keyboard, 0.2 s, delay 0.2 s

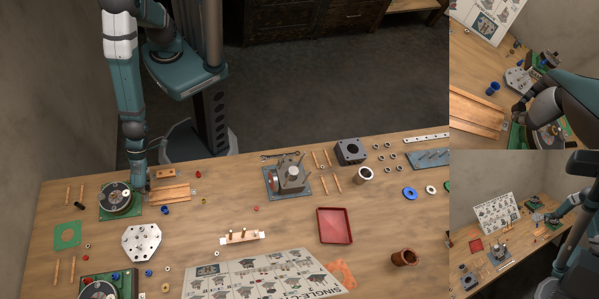R -286 907 356, 0 100 -5, -11 -5 -99, 7, tips 16 31 124, 15 61 125, 6 44 63. Base. Camera 1014, -1 87 49, 100 1 0

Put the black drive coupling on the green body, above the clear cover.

> a43 r10 s6 e4 x7
